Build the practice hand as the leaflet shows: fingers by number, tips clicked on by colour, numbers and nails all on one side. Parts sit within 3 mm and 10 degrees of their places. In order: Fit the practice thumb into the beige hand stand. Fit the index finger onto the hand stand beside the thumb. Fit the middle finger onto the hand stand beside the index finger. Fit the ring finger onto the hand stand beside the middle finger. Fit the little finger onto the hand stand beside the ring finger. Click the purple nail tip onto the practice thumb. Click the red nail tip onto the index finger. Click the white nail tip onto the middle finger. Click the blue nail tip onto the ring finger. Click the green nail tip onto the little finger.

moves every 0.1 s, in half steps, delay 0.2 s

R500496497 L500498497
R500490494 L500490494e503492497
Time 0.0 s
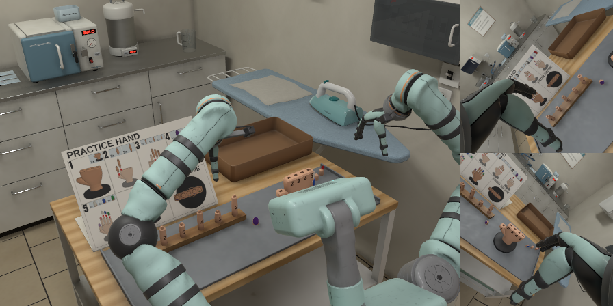C529 R586637504500600500455500589080t513490603i518589604m503590605e648646479 L484640484500600500545500411081t513510603i518411604m503410605e453635415

R502476490501500501500e505476490 L502474490501500501500e508468482
R503458489e509456481 L503456489e511448474
R505446487503500500500e508444479 L503446489503500500500e515438475
R502440490e502442485 L503442492e518440481
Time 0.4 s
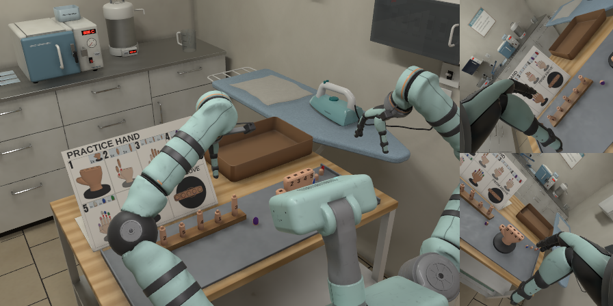C529 R586633504499600500455500589080t513490603i518589604m503590605e648644478 L484636484499600500545500411081t513510603i518411604m503410605e454631412

R499446496e499446487 L499448496e516446488
R496458501e503452489 L496458501e513454491
R497462503e503456489 L497464503e510458493
R499460499e505456490 L500462500e510458493
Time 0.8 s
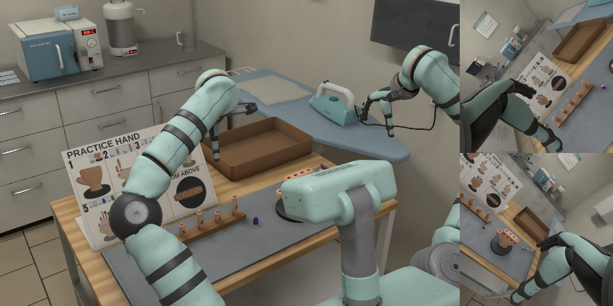C529 R587621502499600501455499589080t513490603i518589604m503590605e650631473 L484624482499600501545501411081t513510603i518411604m503410605e458617407

R500458497e503454489 L500460497e509458492
R499460496e503454489 L499460496e509460495
R499462499e500456492 L497464500e510462496
R497466503500500500500e500458494 L497468503e510464499
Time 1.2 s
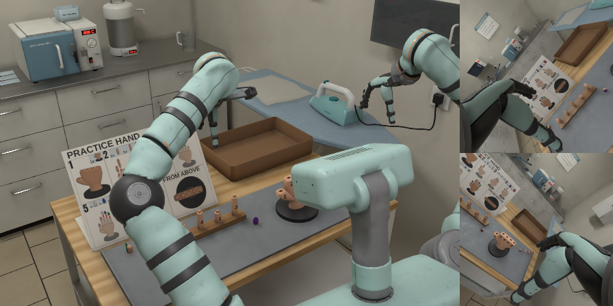C529 R587613503499600501455499589080t513490603i518589604m503590605e651621470 L484616483499600501545501411081t513510603i518411604m503410605e461607404

R496476504e503462494 L496478504499500499500e504468499
R494488503499500499500e503476497 L494492503e500482500
R497498500
R499500499500500500500
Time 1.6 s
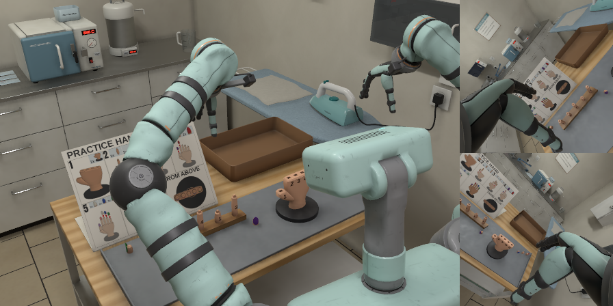C529 R586607504500600500455499589080t513490603i518589604m503590605e652611468 L484610484500600500545500411081t513510603i518411604m503410605e462599403

hold
hold
hold
B503496502
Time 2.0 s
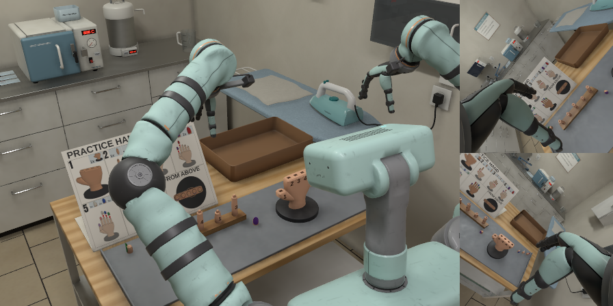C529 R586608505500600500455500589080t513490603i518589604m503590605e652611468 L483611485500600500545500411081t513510603i518411604m503410605e462598403

B511487505
B520476509
B527467512
B533459514
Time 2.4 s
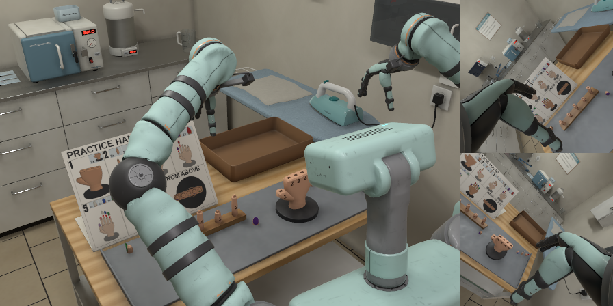C529 R586607507500600501454499589080t513490603i518589604m503590605e653610472 L483610485500600501546501411081t513510603i518411604m503410605e463598405

B537455516
B538454517
B537456517
B533460515
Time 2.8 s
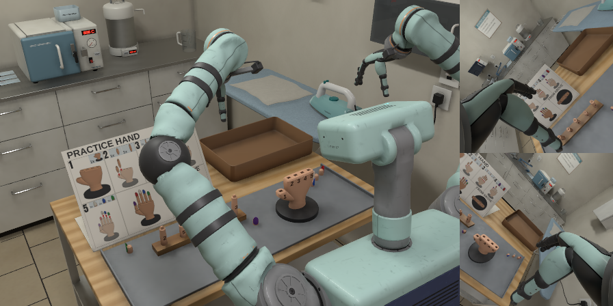C529 R590608533500600500450500587080t513490603i518589604m503590605e657611495 L489611507500600500550500413081t513510603i518411604m503410605e471598421

B527467512
B520476509
B512486505
hold
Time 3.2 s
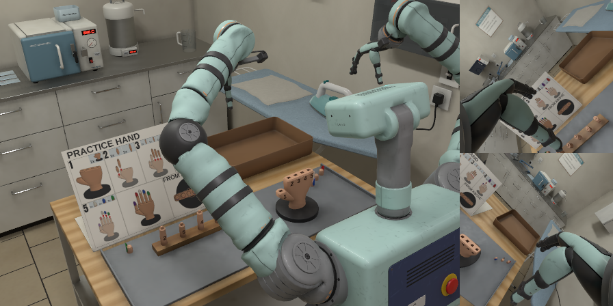C529 R592608553500600500446500584080t513490603i518589604m503590605e660610520 L491611523500600500554500416081t513510603i518411604m503410605e477598437

hold
hold
hold
hold
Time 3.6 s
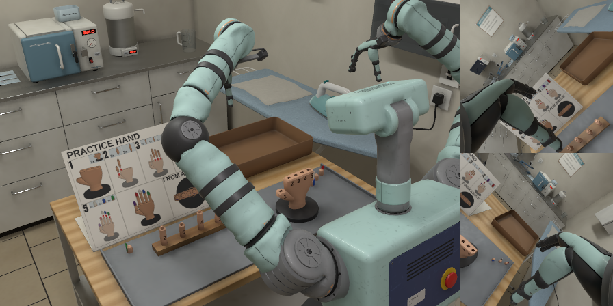C529 R591607554500600500446500584080t513490603i518589604m503590605e661610525 L491610523500600500554500416081t513510603i518411604m503410605e478598440

hold
hold
hold
hold
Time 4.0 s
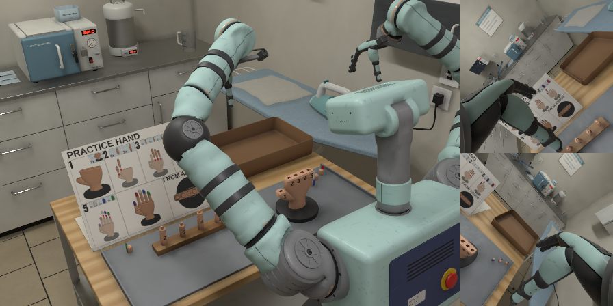C529 R592608555500600500446500584080t513490603i518589604m503590605e661610525 L492611524500600500554500416081t513510603i518411604m503410605e478598441

R500502506t500505501i500495501m500495500 L497510494t500495501i500505501m500505500
R501514524500498500500t500510501i500490501m500489500 L499528499500498500500t500490501i500510501m500511500
R501534537t500511501i500488501m500488500 L496546501500496500500t500489501i500512501m500512500
R503554541500496500500t500513500i500488500m500488500 L494560500500496500500t500487500i500512500m500512500
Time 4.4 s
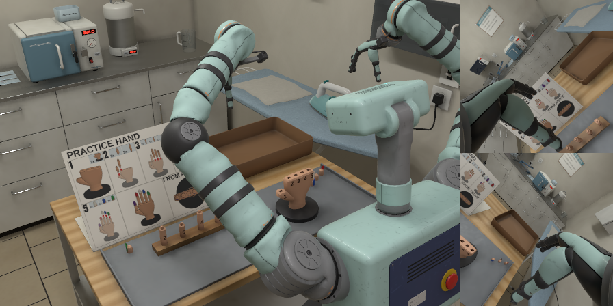C529 R592609556500600500446500584080t513492604i518586605m503587605e661611525 L491613523500600500554500416081t513508604i518414605m503413605e478599441

R505570544500494500500t500512500i500489500m500488500 L496574498500494500500t500488500i500511500m500512500
R505582547501494501500t500511500i500489500m500488500 L494586497500492500500t500489500i500511500m500512500
R504588548501494501500t500513500i500489500m500488500 L494592497500492500500t500487500i500511500m500512500
R503588544501494499500t500502500i500498500m500498500 L494594497499492499500t500499500i500502500m500502500
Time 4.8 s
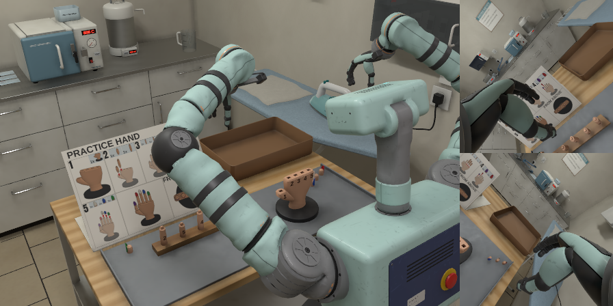C529 R592622566500600499443501582052t513507605i518571606m503572605e664617526 L490628524500600500558500418052t513493605i518429606m504428605e473603439

R503582538501496499500t501510499i500494499m500498499 L493596498500492497500t500490499i500506499m500502499
R503574533501496501500t500500499i500497500m500498500 L493596498501490499500t499500500i500503500m500502500
R502560523t500503500i500495500m500495500 L494596497500490500500t500496500i500505500m500505500
R501546513500498500500t499502500i500497500 L494596497500490500500t500497500i500503500
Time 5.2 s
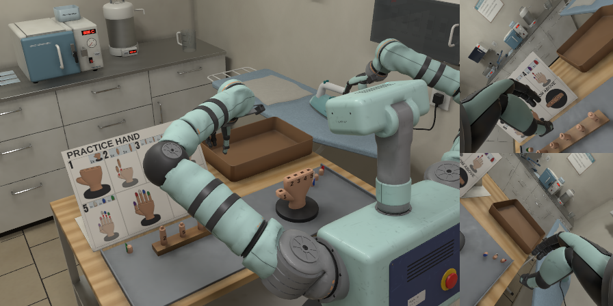C529 R593642576501600500440500580036t513516604i518564605m503566605e669623526 L489650524500600500563500422037t513485604i518436605m504434605e468611440

R500524503t500505500i500496500m500499500 L494596497500492500500t500495499i500504499m500501499
Rt501519496i500487497m500495499 L493594498500492500500t502480495i500513497m500506498
R500496497t500501500i500498500m500499500 L492594497500492500500t500497500i500502500m500501500
R500496497i500503500m500499500 L494594497500492500500t501488497i500507498m500505499
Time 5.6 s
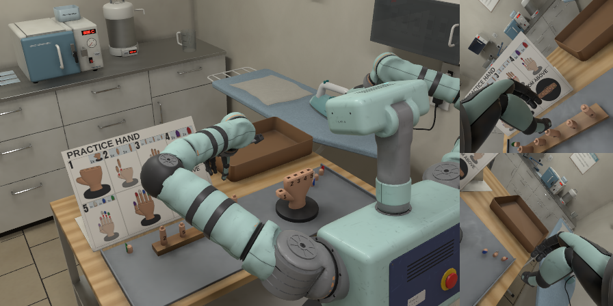C529 R593651579500600500438500579028t513519604i518559605m503562605e670626526 L488672525500600500568500427028t513481604i518441605m504439605e465619442

L494588497500494500500t499509502i500493501m500499501
L496578498501494499500
L497564497
L499552496i500497501
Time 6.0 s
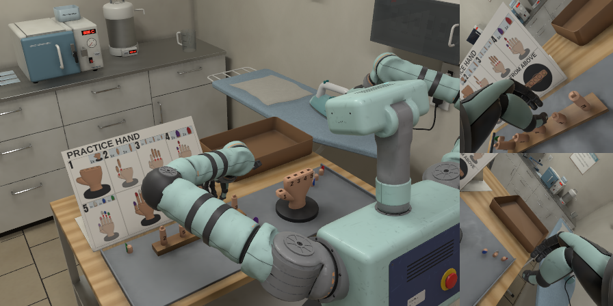C529 R593651579500600500438500579027t513520604i518559605m503560605e670626526 L486692525500600500572500431017t513474603i518445604m504442604e464629446

L500538497
L500526497
L500512497
hold
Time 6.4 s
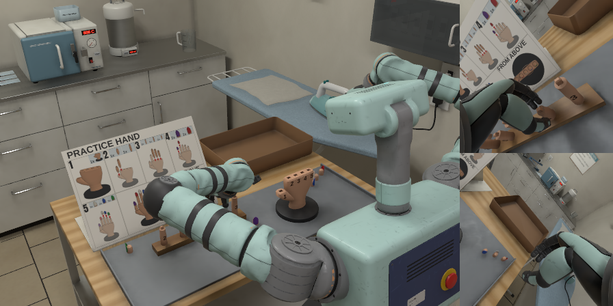C529 R593651579500600500438500579028t513519604i518560605m503560605e670626526 L486703525500600500573500432027t513480604i518440605m504441605e463637448

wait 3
R499494496 L499494496
R497492494
hold
L500496497
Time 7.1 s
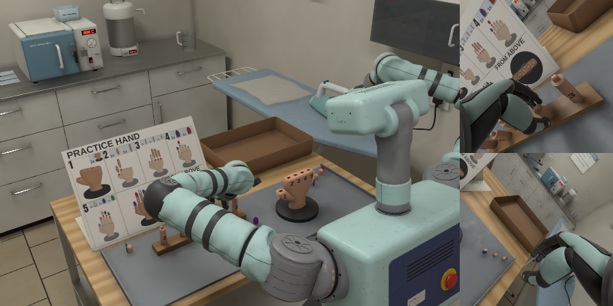C529 R593651579500600500438500579028t513519604i518560605m503560605e670626526 L486705525501600500573500432027t513480604i518440605m504441605e463638449

hold
hold
L500500500t500495500i500505500m500504500
L500502503
Lt500495500i500505500m500504500
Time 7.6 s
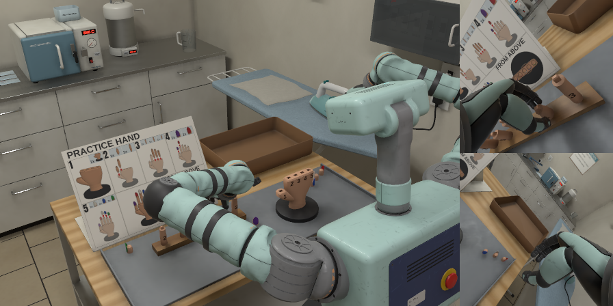C529 R593650579500600500438500579028t513519604i518560605m503560605e670626526 L486704525501600500573500432027t513480604i518440605m504441605e463638448

L499498499t500496500i500505500m500504500
Lt500497500i500505500m500504500
Lt500496500m500504500
Lt500498499i500502499m500499500
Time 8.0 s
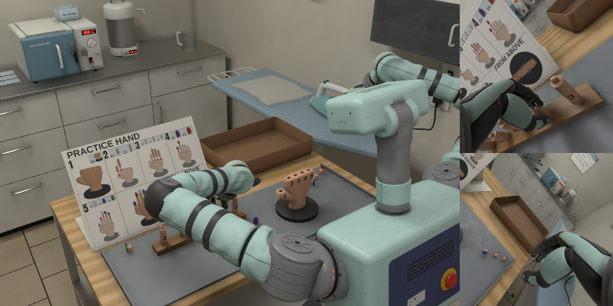C529 R593650579500600500438500579028t513519604i518560605m503560605e670626526 L486705525501600500573500432016t513475604i518446605m504446605e463638449

L500494497t501494498i500504498m500500499
L500482497t501491497i500505498m500501499
L500466497
L503446497i499506499
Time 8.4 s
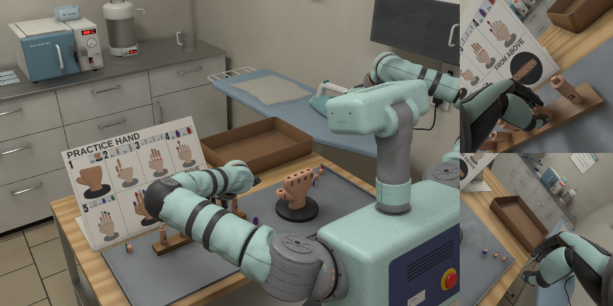C529 R593650579500600500438500579028t513519604i518560605m503560605e670626526 L486704525501600500573500432014t513474604i518448605m504447605e463638449

L513428499t501492498i499507498m500502499
L530414503
L548410507t501491498
L569420513i500507498m500503500
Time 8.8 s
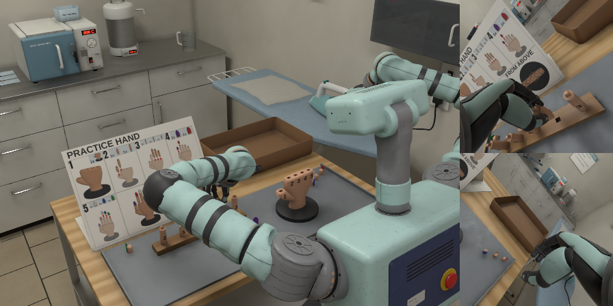C529 R593650579500600500438500579028t513519604i518560605m503560605e670626526 L488692526501600500573500432013t513473604i518448605m503447604e464632448

L586432516
L596448518t501490497
L603464519t502489496i499509497m500504498
L603482519t502488496
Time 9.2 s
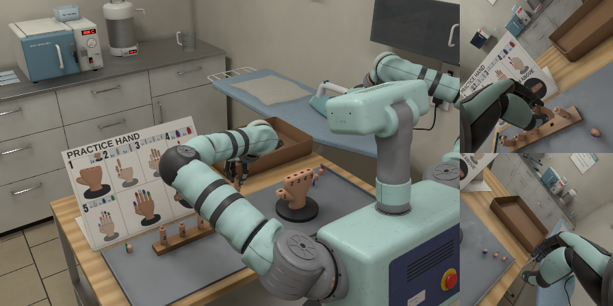C529 R593650579500600500439500579028t513519604i518560605m503560605e670626526 L504676529500600500573500432012t512473604i518448605m503448605e472621454

L597496516i499510497
L582510514
L563522509
L539528504
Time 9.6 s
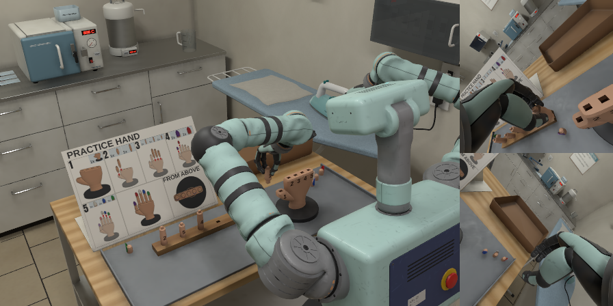C529 R593650579500600500439500579028t513519604i518560605m503560605e670626526 L526673534500600500573500432012t513473604i518448605m503448604e489615465

L517528501
L504516499
L500504497
hold
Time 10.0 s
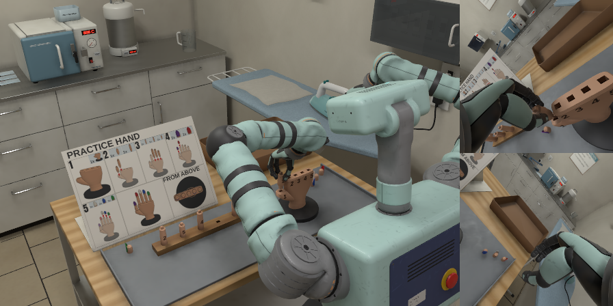C529 R593650579500600500438500579028t513519604i518560605m503560605e670626526 L534680536500600500573500432012t513473604i518448605m503448604e496618470

hold
L502500496503498500500
L502504496504496502500
L500504497
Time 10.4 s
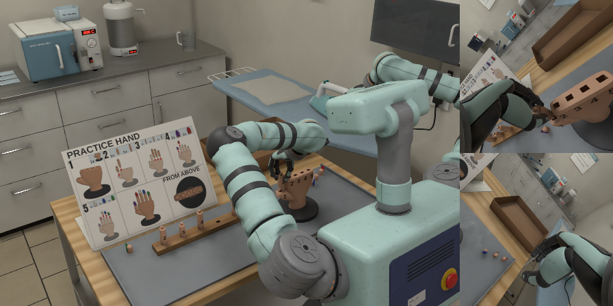C529 R593650579500600500438500579028t513519604i518560605m503560605e670626526 L534680536500600500573500432012t513473604i518448605m503448604e496618471

L499504499
L499506496
L499506496
hold
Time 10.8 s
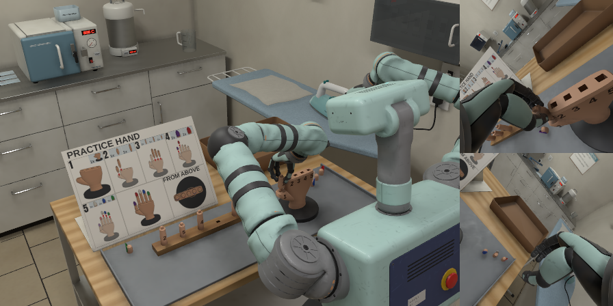C529 R593650579500600500439500579028t513519604i518560605m503560605e670626526 L534682536500600502574501433012t513473604i518448605m503448604e497619471

hold
hold
L499502496504498502500
L500508494506496500500
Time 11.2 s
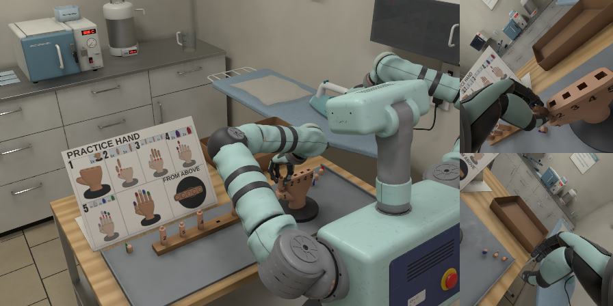C529 R593650579500600500438500579028t513519604i518560605m503560605e670626526 L534683536500600502574501433012t513473604i518448605m503448604e497619471

L500510494
L500508497
L500502497501500501500
hold
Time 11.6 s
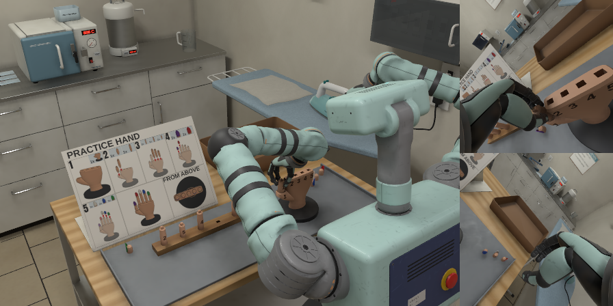C529 R593650579500600500438500579028t513519604i518560605m503560605e670626526 L534685535500600504575503434012t513473604i518448605m503448604e497620472

hold
Lt500491497i500507497m500503499
Lt500497499i500502499m500501500
Lt500501500i500499500m500499500
Lt500501500i500499500
Lt500502500i500498500m500498500
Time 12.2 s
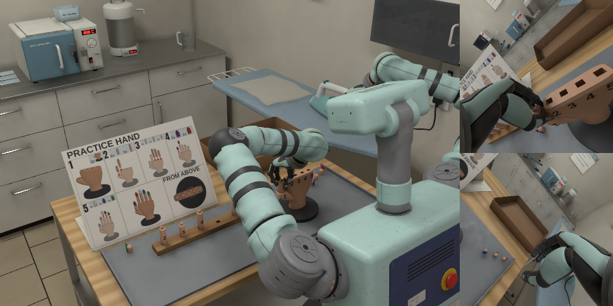C529 R593650579500600500438500579028t513519604i518560605m503560605e670626526 L534685535499600505575504434013t513473604i518448605m503448605e497620472

Lt500502500i500498500m500497500
Lt500506500i500493500m500494500
hold
Li500496500
Lm500498501
L500494497
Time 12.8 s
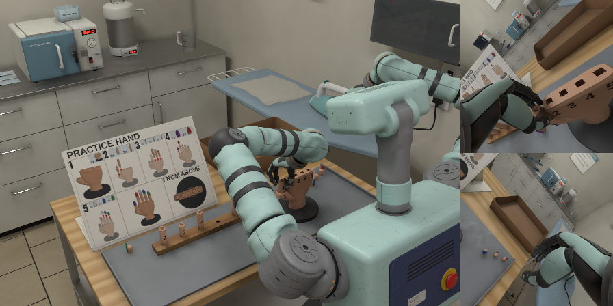C529 R593650579500600500438500579028t513519604i518560605m503560605e670626526 L534685535499600505575504434024t512479604i518441605m503442605e497620472

L500478497
L496460496
L479448489
L460444480500502500500
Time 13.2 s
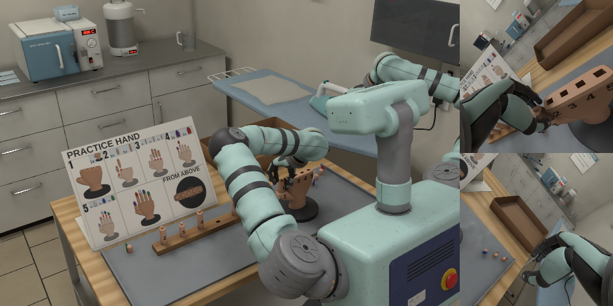C529 R593650579500600500438500579028t513519604i518560605m503560605e670626526 L534684535499600505575504434027t512480604i518440605m503440605e497619472

R499496496 L430460469499504499500
L402482460497506500500
L393496455497506500500
L393504455497508500500
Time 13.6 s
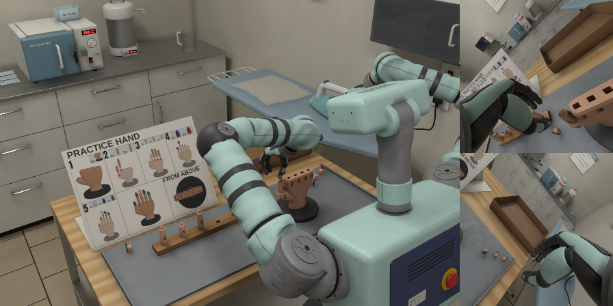C529 R593650579500600500438500579028t513519604i518560605m503560605e670626526 L526674532499600505574504433028t512480604i518440605m503440605e489613464

L393508455497508500500
L393512455499508501500
L393514455499508501500
L396516455497508500500
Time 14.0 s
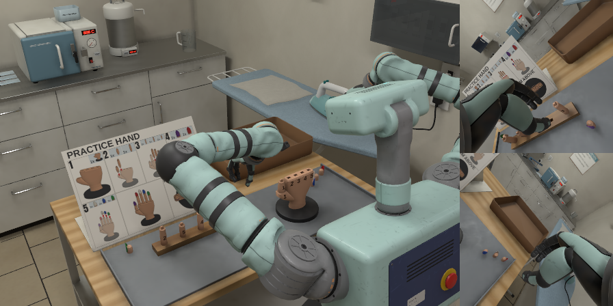C529 R593650579500600500438500579028t513519604i518560605m503560605e670626526 L502675522500600503570502429028t512480604i518440605m503440605e470617448

L396520455497508500500
L394524456499508501500
L397526456499506501500
L398528458497506500500
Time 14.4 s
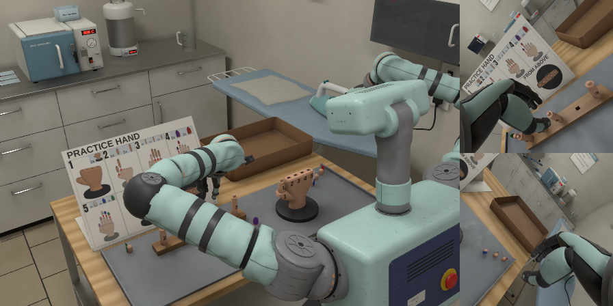C529 R593650579500600500438500579028t513519604i518560605m503560605e670626526 L479679513500600502565501424028t512480604i518440605m503440605e457624429

L405534460499506501500
L418542464499506501500
L446552477
L474556489
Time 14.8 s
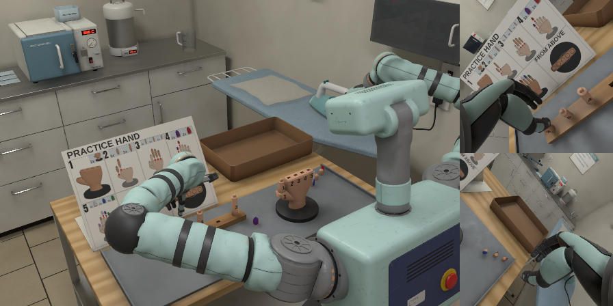C529 R593650579500600500438500579028t513519604i518560605m503560605e670626526 L456686504500600501561501421028t512480604i518440605m503440605e452630413

L492548494
L500534497
L501516499
hold
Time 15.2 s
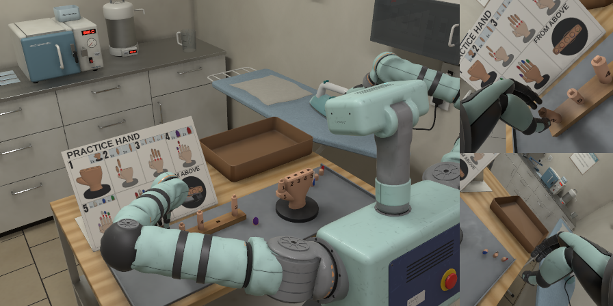C529 R593650579500600500438500579028t513519604i518560605m503560605e670626526 L448698501500600500560500420028t512480604i518440605m503440605e451636410

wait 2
L501498499
Lt500498501i500503500m500503500
L503498497t500496501i500505500m500506500
L504500499t500496500i500505500
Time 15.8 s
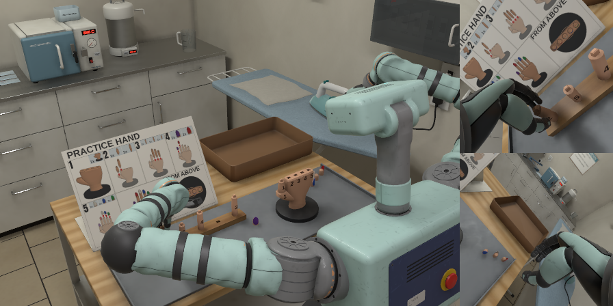C529 R593650579500600500438500579028t513519604i518560605m503560605e670626526 L448700501500600500560500420027t512480604i518440605m503440605e451637410

Lt500494500i500505500m500506500
Lt500495500i500505500m500505500
L500496497t500496500
Lt500497499i499503499m501502499
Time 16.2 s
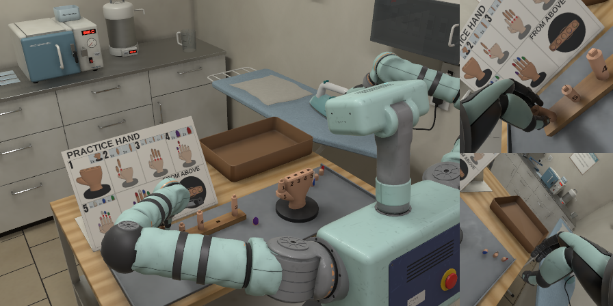C529 R593650579500600500438500579028t513519604i518560605m503560605e670626526 L449701501500600500560500420016t513476605i518446605m503447606e451637410

Lt501492497i499505498m501503498
L501494499t501487496i499508497m501504498
L501480499
L504462499t501487496m500505498
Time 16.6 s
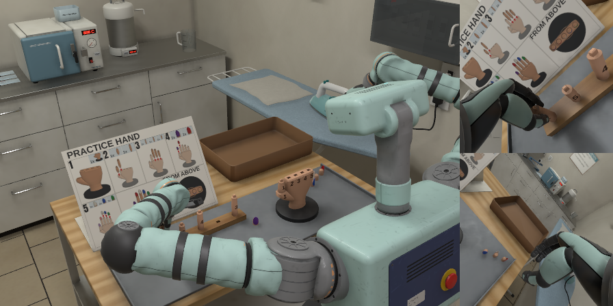C529 R593650579500600500438500579028t513519604i518560605m503560605e670626526 L449701501500600500560500420012t513474604i517449605m504449605e451637410

L517442503t501488496
L535428511t500492498i500505499m500504499
L560426523
L581428531
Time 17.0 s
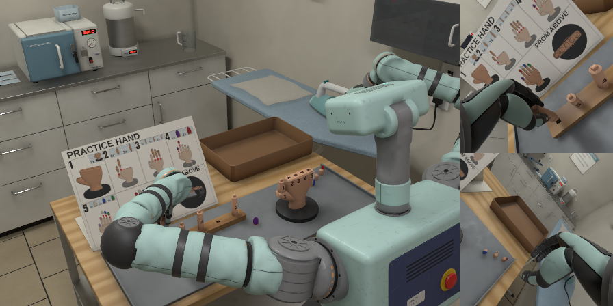C529 R593650579500600500438500579028t513519604i518560605m503560605e670626526 L451691502499600500560501420011t513473604i517449605m503449605e451634410

L592432537i500506498e519460562
L596440539t501490497m500504498
L602446539t501489496i499507497
L603450541t501487496i499508498m500505498
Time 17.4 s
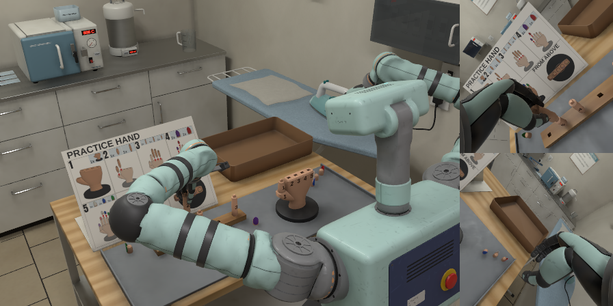C529 R593650579500600500439500579028t513519604i518560605m503560605e670626526 L469677509499600500560500420011t513473604i518449605m504449606e454627419

L603454541
L605458539t501487496i500509497m500506498
L606462541501502499500
L607466542t501488496i499508497m501505498
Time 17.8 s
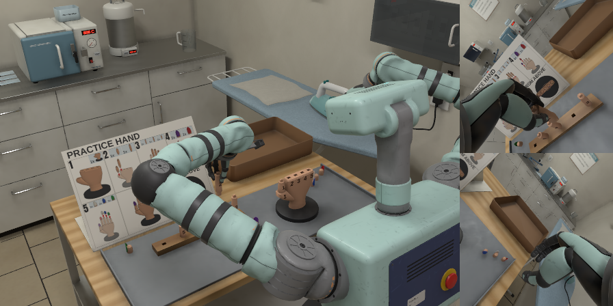C529 R593650579500600500439500579028t513519604i518560605m503560605e670626526 L492667519499600500560500420011t513473604i518449606m503449605e462618436

L606470541t501489497i499506498
L606474541
L606482541
L602492539t500489497
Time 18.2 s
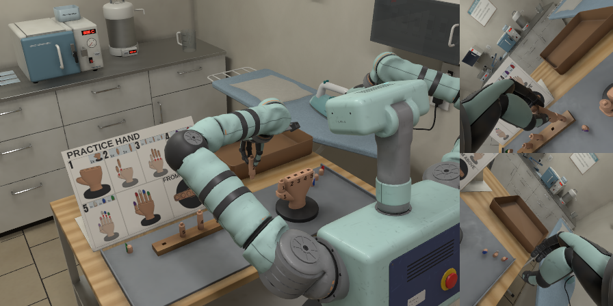C529 R593650579500600500439500579028t513519604i518560605m503560605e670626526 L515660529499600500560500420011t513473604i518450605m504450605e477611452

L588508533t500490497m500504498
L568522524i499505498
L541530514t501491497
L518532505m500504499
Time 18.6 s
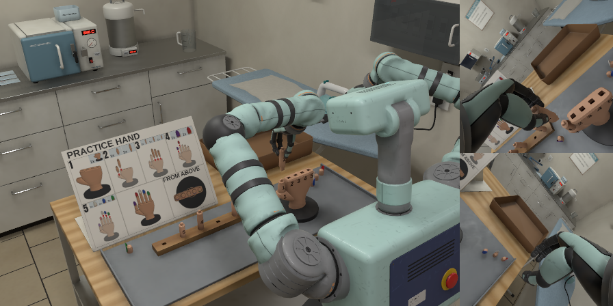C529 R593650579500600500439500579028t513519604i518560605m503560605e670626526 L536661537499600500560500420011t513473604i518450605m504449605e495609465

L506520500t501489497i500506498
Lt501487496i500508497m500505498
Lt501486496
hold
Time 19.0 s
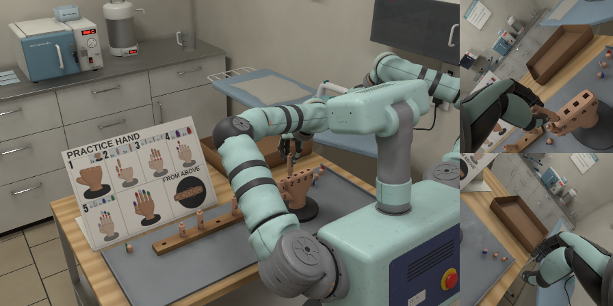C529 R593650579500600500438500579028t513519604i518560605m503560605e670626526 L541666539500600500560500420011t513473604i518449605m503449606e500612469

hold
L497500497t501487496
L494504497500500503500
L494506497t501488496i499507498
